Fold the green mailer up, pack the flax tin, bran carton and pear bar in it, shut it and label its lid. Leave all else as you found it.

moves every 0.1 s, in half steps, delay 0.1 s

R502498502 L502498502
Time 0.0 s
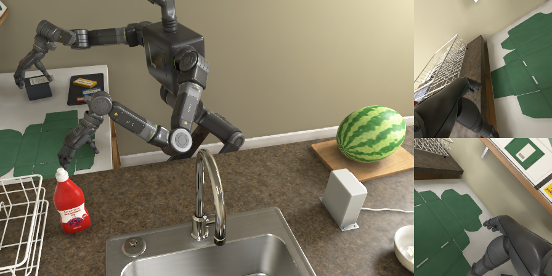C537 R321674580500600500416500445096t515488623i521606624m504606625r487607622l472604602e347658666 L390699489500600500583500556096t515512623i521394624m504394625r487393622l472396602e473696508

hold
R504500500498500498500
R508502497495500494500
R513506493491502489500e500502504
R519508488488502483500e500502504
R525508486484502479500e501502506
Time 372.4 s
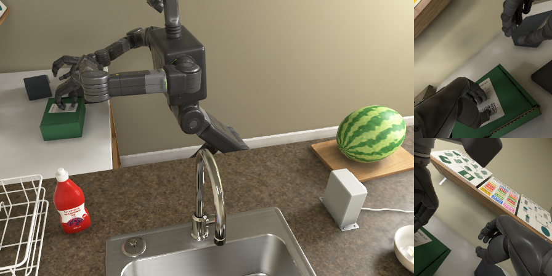C537 R328687624431564466443423472014t515532624i521561625m504561625r487562622l472564609e406675720 L347706588493600499598507519021t515470623i521433626m504434625r488434621l473432609e405646521

Lt500504502m500501500
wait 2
Lt501505502i500499500
Lt501506502
Li500501500
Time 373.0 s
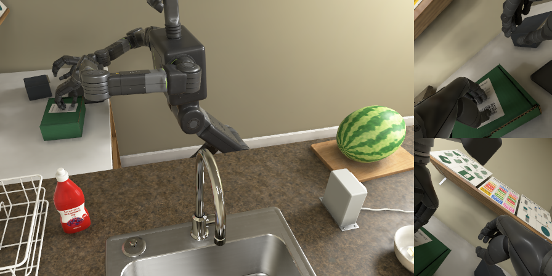C537 R328687624431564466443423472014t515532624i521561625m504561625r487562622l472564609e406675720 L347705589493600500598507519021t515470624i521432626m504434626r488434621l473432609e405645521

Lt501507502
Li500502499
Lt501507501
Lt501508501
R496500496
L504520498t501508501
R498502496
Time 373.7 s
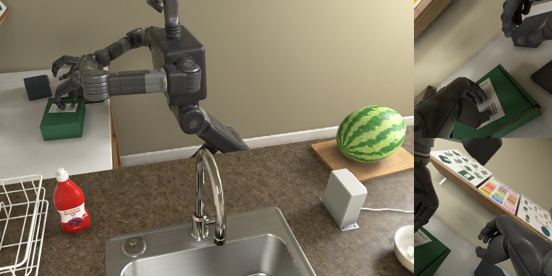C537 R327687624431564466443423472014t515532624i521561625m504561625r487562622l472564609e406675720 L346705588493600500598507519021t515471624i521434625m504434626r488434621l473432609e405645521

L504520498t501508502
R500500498 L504520498498500500500t501509502
hold
L502520498499500494500
L500518498502500484500t501510502
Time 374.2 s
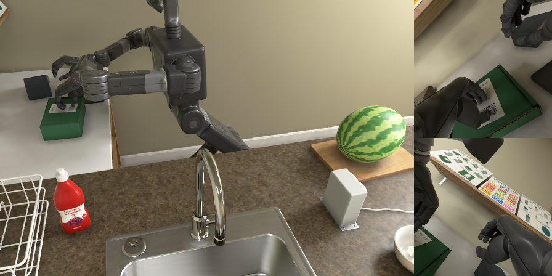C537 R327688624431564466443423472014t515532624i521561625m504561625r487562622l472564609e406676719 L346705588493600499598507519021t515471624i521434625m504434626r488434621l473432609e405645521

L498516496504500476500
L498512498503500472500t501509502
L500512498504500476500t500499500m500498501
Lt499494499i500498501
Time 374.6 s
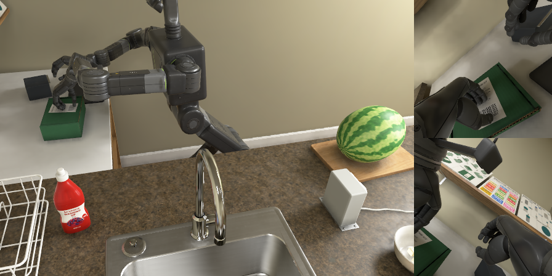C537 R327688624431564466442423472014t515532624i521561625m504561625r487562622l472564609e406676719 L345705588508600502598492520029t516480626i521436624m504436625r488434621l473432609e405646522

Lt499493499i500497502m500497501
Lt499495499
Li500496502m500496501
hold
hold
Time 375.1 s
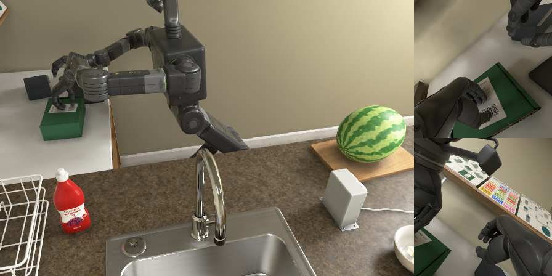C537 R327688624431564466443423472014t515532624i521561625m504561625r487562622l472564609e406676719 L345705588510599503598490520022t515473625i521436625m504434625r488434621l473432609e405646523

Rt500494500i500506500m500506500r500506500l500506500 L508478495498502500500t500505500i501489501m500492501r500494500l500495500
Rt500488500i500512500m500512500r500510500l500511500 L511442489496504504500t500511500i501482501m500485501r500489500l500489500
Rt500484500i500516500m500515500r500514500l500513500 L511420465499508508500t500515500i500480500m500483500r500485500l500485500e517452464
Rt500483500i500517500m500517500r500516500l500517500 L518430440499512506500t500513500i500489499m500489499r500487500l500490500
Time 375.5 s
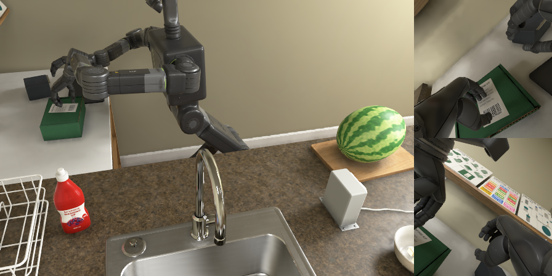C537 R327688624431564466442423472031t515524624i521570625m504570625r487570622l472572609e406676719 L346699587508600501598492518042t515480625i522422626m504423626r488426622l473424610e405644521

Rr500513500 L522444420501518506500i500496499l500495500
L522454412500520504500i500501500m500499500l500496500
L521460406500520504500
L521462408500522504500e560490416
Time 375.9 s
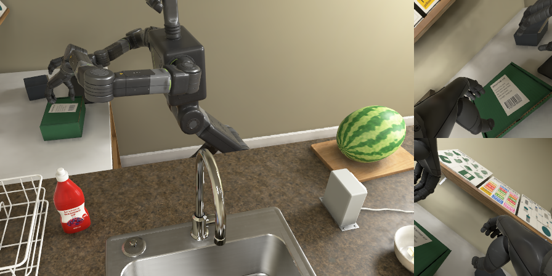C537 R327688624431564466442423472059t515510624i521584625m504584625r487585622l472587609e405676719 L349688571504600501600496507060t515490625i521415626m504415625r488415622l473414610e413638506

L521464408500522504500m500501500e565488421
L521462408500520504500
L523460407500520504500
L522466412500520504500
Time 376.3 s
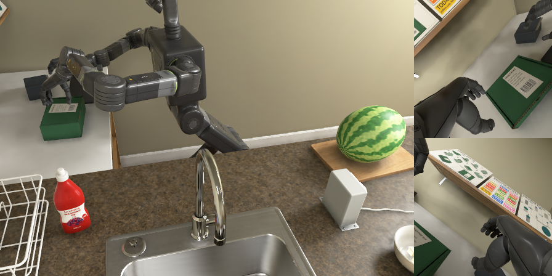C537 R327688624431564466443423472059t515510624i521584625m504584625r487585622l472587609e406676719 L353681553501600500600499492060t515490625i521416626m504416626r488415622l473413609e425636490

L515478442
L508490475
hold
hold
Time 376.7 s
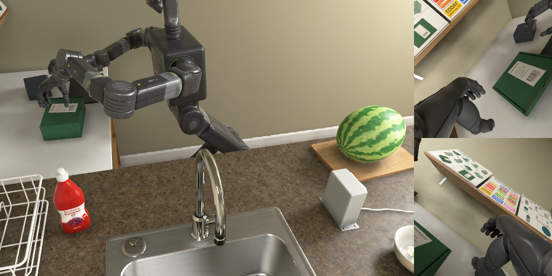C537 R327688624431564466442423472059t515510624i521584625m504584625r487585622l472587609e406676719 L355677543500600500599500485060t515490625i521416626m504416626r488415622l473413609e434637482

hold
L502498498
hold
R506496497 L502498498500502500500
L502498498
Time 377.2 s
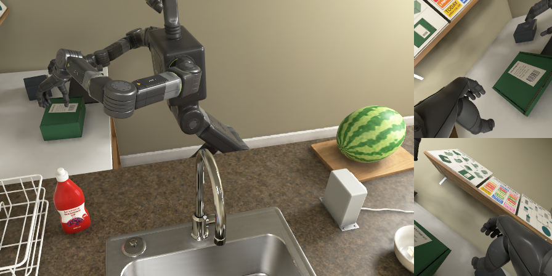C537 R327688624431564466442423472059t515510624i521584625m504584625r487585622l472587609e406676719 L355677544500600500599500485060t515490625i521416626m504416626r488415622l473413609e434637482

hold
hold
hold
hold
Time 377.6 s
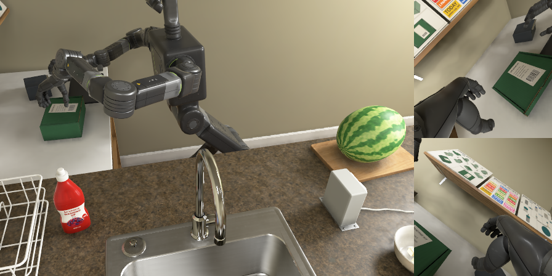C537 R327688624431564466442423472059t515510624i521584625m504584625r487585622l472587609e406675720 L355677543500600500599500484060t515490625i521416626m504416626r488415622l473413609e434637482

hold
hold
hold
hold
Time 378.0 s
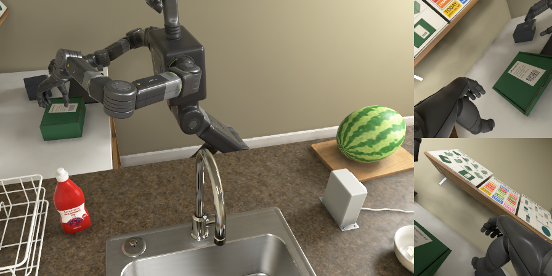C537 R327688624431564466442423472059t515510624i521584625m504584625r487585622l472587609e406675720 L355677543500600500599500484060t515490625i521416626m504416626r488415622l473413609e434637482

done
